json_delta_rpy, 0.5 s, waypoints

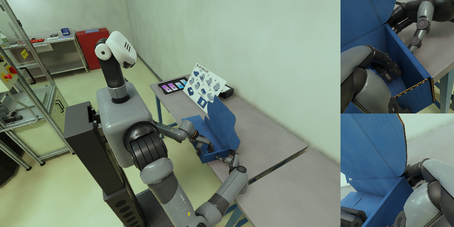R 522 -140 935, -11 93 -35, 99 13 4, 83, tips 15 -1 124, 28 100 124, 6 98 124, -17 94 121. L 430 -78 916, -10 -28 -96, -97 25 2, 59, tips 17 -9 123, 27 -83 124, 6 -85 125, -16 -85 121. Base. Camera 22 -527 1737, 30 70 -64, 90 -43 -5

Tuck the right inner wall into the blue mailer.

{"right": {"position": {"x": -5.4, "y": 12.7, "z": -2.1}, "rotation": {"roll": 0.3, "pitch": 0.0, "yaw": -0.3}, "grip": 0.73, "thumb": {"thumb_x": 1.9, "thumb_y": 0.5, "thumb_z": 0.0}, "index": {"index_x": 0.0, "index_y": -4.0, "index_z": 1.0}, "middle": {"middle_x": 0.0, "middle_y": -1.0, "middle_z": -0.1}, "ring": {"ring_x": -0.2, "ring_y": -1.8, "ring_z": 0.1}}, "left": {"position": {"x": -4.3, "y": -16.8, "z": -4.8}, "rotation": {"roll": 0.3, "pitch": 0.9, "yaw": -1.5}, "grip": 0.47, "thumb": {"thumb_x": -2.8, "thumb_y": -6.3, "thumb_z": -0.8}, "index": {"index_x": -0.1, "index_y": -2.6, "index_z": 1.1}, "middle": {"middle_x": 0.0, "middle_y": -0.2, "middle_z": 0.0}, "ring": {"ring_x": 0.3, "ring_y": 0.3, "ring_z": 0.1}}, "base": {"forward": -0.1, "left": 0.0, "turn_left": 0.0}}
